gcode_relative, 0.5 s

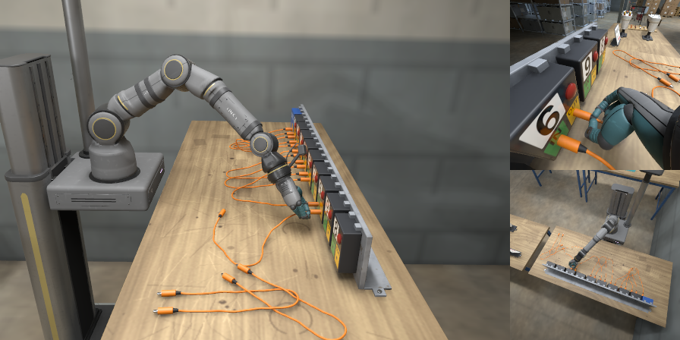R 624 -228 897, 62 15 -77, -6 -97 -24, 0, tips 14 32 90, 16 47 91, 6 37 53. Base. Camera 445 -1152 1422, 3 92 -40, 100 -3 3

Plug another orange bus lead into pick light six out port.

G91 G1 X-8.3 Y-2.6 Z0.4
